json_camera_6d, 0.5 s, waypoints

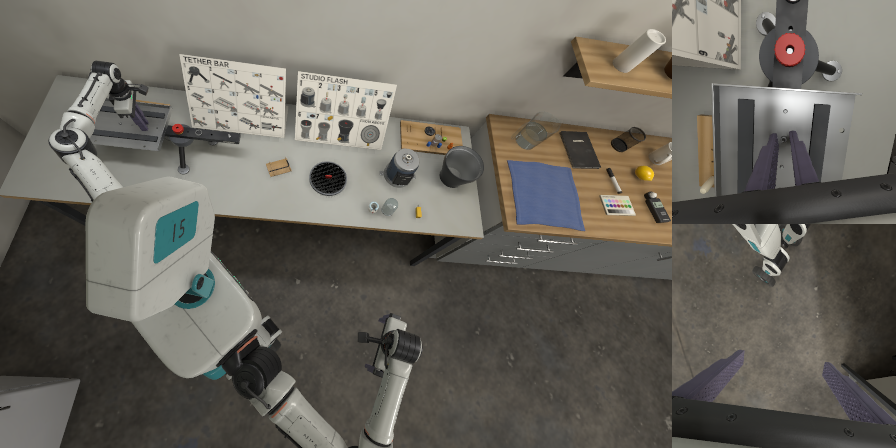R 124 364 918, -12 35 93, 35 -86 37, 128. L -769 -397 1204, -13 34 93, 16 93 -32, 19. Base. Camera 1218, 12 -35 -93
{"right": {"position": [0.124, 0.364, 0.918], "rotation": [-0.930, -0.368, 0.015, 0.347, -0.863, 0.367], "gripper": 0.128}, "left": {"position": [-0.769, -0.397, 1.204], "rotation": [0.979, -0.107, 0.174, 0.160, 0.933, -0.324], "gripper": 0.019}, "base": [0.000, 0.000, 0.000]}

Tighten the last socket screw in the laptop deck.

{"right": {"position": [0.123, 0.364, 0.918], "rotation": [-0.930, -0.368, 0.015, 0.347, -0.863, 0.367], "gripper": 0.128}, "left": {"position": [-0.769, -0.397, 1.205], "rotation": [0.984, 0.157, 0.082, -0.117, 0.925, -0.363], "gripper": 0.000}, "base": [0.000, 0.000, 0.000]}
